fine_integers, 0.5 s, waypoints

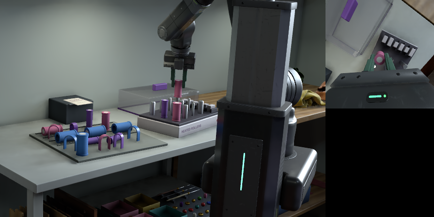R 423 418 141, 25 9 -96, 28 -96 -1, 28. Base. Camera -1404 -274 514, 90 37 -23, 39 -92 6
42265,41767,14061,-30340,-4277,-4061,2811,0,0,0

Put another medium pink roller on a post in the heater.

42195,41540,9774,-30406,-4321,-4107,4301,-27,-12,-1
